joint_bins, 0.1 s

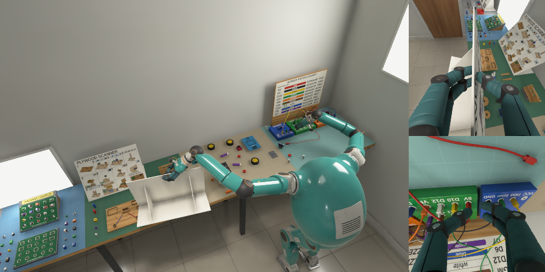R joints 70 67 -27 105 63 -83 -48, 617 -270 918, 51 11 -85, -6 99 9, 16, tips 0 -17 145, 12 15 146, -12 18 147. L joints 81 134 -54 72 -103 73 -39, 287 850 1217, 16 77 -62, 98 -18 2, 0, tips 0 5 145, 12 -11 145, -12 -6 145. Torso joints 400. Base. Camera -692 878 2305, 73 -20 -66, -34 -94 -8

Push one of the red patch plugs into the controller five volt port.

120 125 140 112 163 135 92 35 128 128 128 128 128 128 128 128 128 128 128 128 128 128 128 128 0 128 128 128 128 128 128 128 128 128 128 128 128 128
